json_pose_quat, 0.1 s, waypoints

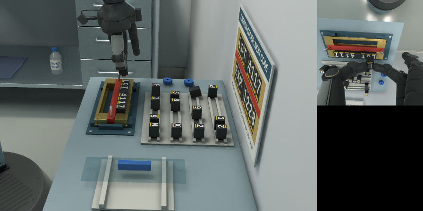R 593 262 102, 8 5 -100, -62 78 -1, 12, tips 0 -19 158, 30 96 175, 0 16 160, -30 97 175. Base. Camera 1296 -446 572, -54 66 -52, 77 64 2
{"arm": {"position": [0.593, 0.262, 0.102], "rotation": [0.048, -0.331, 0.942, 0.010], "gripper": 0.012, "thumb": [0.000, -0.019, 0.158], "index": [0.030, 0.096, 0.175], "middle": [0.000, 0.016, 0.160], "ring": [-0.030, 0.097, 0.175]}, "base": [0.000, 0.000, 0.000]}

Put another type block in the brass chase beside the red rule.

{"arm": {"position": [0.556, 0.245, 0.081], "rotation": [0.053, -0.328, 0.943, 0.016], "gripper": 0.000, "thumb": [0.000, -0.013, 0.155], "index": [0.030, 0.095, 0.176], "middle": [0.000, 0.008, 0.156], "ring": [-0.030, 0.095, 0.176]}, "base": [0.001, 0.000, 0.000]}
